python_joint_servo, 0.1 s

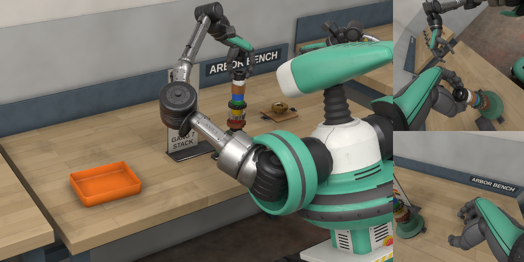R joints 121 82 -71 116 -79 68 -132, 540 -235 221, 0 49 -87, 100 0 0, 32, tips 15 15 124, 15 79 125, 6 44 74, -10 40 66, -22 39 60. L joints 130 24 -73 73 123 -89 -38, 549 -3 271, 1 1 -100, 13 99 1, 30, tips 14 -23 124, 25 -67 125, 7 -69 125, -10 -41 60, -21 -41 54. Torso joints 73. Base. Camera -769 1017 957, 74 -49 -47, -54 -84 2
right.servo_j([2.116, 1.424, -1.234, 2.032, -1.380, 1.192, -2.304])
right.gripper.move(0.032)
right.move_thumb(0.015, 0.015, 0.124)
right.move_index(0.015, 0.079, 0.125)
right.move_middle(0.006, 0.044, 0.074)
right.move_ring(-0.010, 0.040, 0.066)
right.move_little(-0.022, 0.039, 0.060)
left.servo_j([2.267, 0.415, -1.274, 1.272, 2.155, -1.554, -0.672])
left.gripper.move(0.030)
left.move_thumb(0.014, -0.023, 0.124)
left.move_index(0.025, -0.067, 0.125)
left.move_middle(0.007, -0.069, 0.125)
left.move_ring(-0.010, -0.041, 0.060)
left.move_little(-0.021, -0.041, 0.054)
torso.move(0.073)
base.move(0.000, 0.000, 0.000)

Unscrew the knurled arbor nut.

right.servo_j([2.120, 1.423, -1.231, 2.032, -1.378, 1.197, -2.303])
right.move_index(0.015, 0.080, 0.125)
right.move_middle(0.007, 0.044, 0.074)
right.move_ring(-0.010, 0.041, 0.066)
right.move_little(-0.021, 0.039, 0.060)
left.servo_j([2.357, 0.552, -1.361, 1.532, 1.970, -1.339, -0.089])
left.gripper.move(0.016)
left.move_thumb(0.016, -0.044, 0.119)
left.move_index(0.023, -0.058, 0.122)
left.move_middle(0.006, -0.058, 0.122)
left.move_ring(-0.010, -0.042, 0.057)
left.move_little(-0.021, -0.041, 0.053)
